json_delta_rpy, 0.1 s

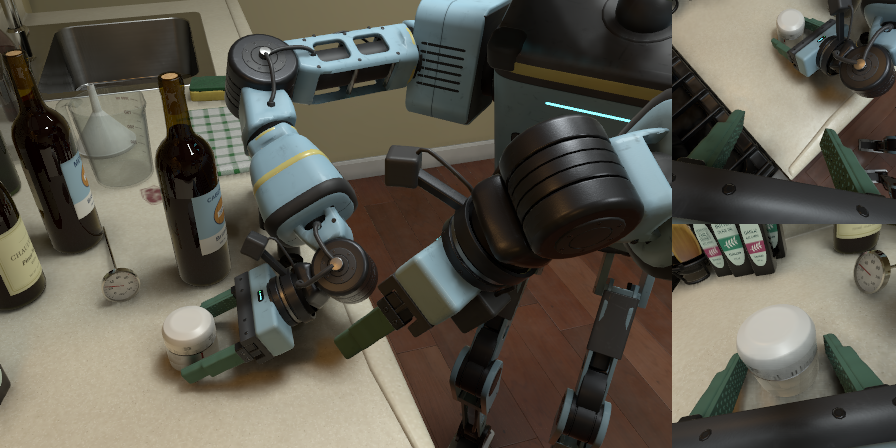R 626 -357 19, 60 -69 -41, -75 -66 -1, 78. L 626 -109 194, 6 -57 -82, -97 15 -17, 78. Camera 957 38 574, -69 -40 -61, -50 87 0

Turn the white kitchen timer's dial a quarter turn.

{}
